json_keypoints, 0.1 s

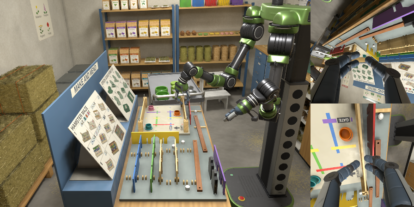R 578 24 1014, -12 1 -99, -99 4 12, 10, tips 0 -14 144, 12 13 146, -12 13 146. L 405 468 1118, 46 -50 -73, 67 74 -8, 13, tips 0 15 146, 12 -14 146, -12 -15 147. Base. Camera 743 1594 1710, 2 -91 -40, -100 0 -4
{"right": {"points": [593.1, 23.1, 1132.9, 593.2, 23.5, 1012.0, 563.4, 24.6, 1015.7], "thumb": [0.0, -14.2, 144.5], "index": [11.5, 12.9, 146.3], "middle": [-11.5, 13.0, 146.3]}, "left": {"points": [349.8, 527.9, 1206.1, 416.4, 479.8, 1117.1, 394.5, 455.9, 1119.6], "thumb": [0.0, 15.2, 145.5], "index": [11.5, -14.3, 146.4], "middle": [-11.5, -14.5, 146.7]}, "base": [0.0, 0.0, 0.000]}

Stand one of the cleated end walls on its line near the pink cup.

{"right": {"points": [595.0, 33.7, 1134.4, 598.8, 34.0, 1013.4, 567.2, 35.1, 1016.6], "thumb": [0.0, -14.9, 144.8], "index": [11.5, 14.4, 146.3], "middle": [-11.5, 14.5, 146.3]}, "left": {"points": [349.6, 528.0, 1206.0, 416.4, 480.1, 1117.0, 394.2, 455.8, 1119.6], "thumb": [0.0, 15.1, 145.3], "index": [11.5, -15.3, 146.8], "middle": [-11.5, -14.9, 146.9]}, "base": [0.0, -0.1, -0.001]}
